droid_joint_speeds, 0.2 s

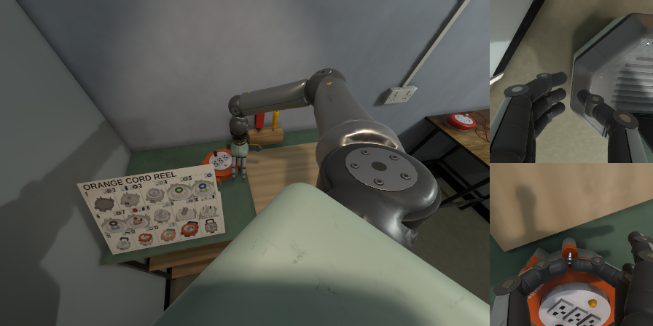R joints 79 61 -105 87 -66 -3 -13, 495 -423 856, -2 2 -100, -64 77 3, 3, tips 0 -13 130, 23 78 145, 0 8 131, -23 78 145. L joints 19 24 -128 49 0 -18 -145, 121 283 435, 1 -1 -100, 1 -100 1, 13, tips 0 17 145, 23 -15 147, 0 -15 147, -23 -15 147. Torso joints 818. Base. Head -46 52. Camera 106 -55 1538, 43 -44 -79, -72 -70 0

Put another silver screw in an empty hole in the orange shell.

[-0.01, -0.01, 0.00, -0.01, 0.01, 0.00, -0.01, 1.00, 0.000, 0.000, 0.000, 0.000, 0.000, 0.000, 0.000, 0.000, 0.000, 0.000, 0.000, 0.000, 0.00, 0.00, 0.00, 0.00, 0.00, 0.00, 0.00, 0.89, 0.000, 0.000, 0.000, 0.000, 0.000, 0.000, 0.000, 0.000, 0.000, 0.000, 0.000, 0.000, 0.000, 0.000, 0.000, 0.00, 0.00, 0.00]
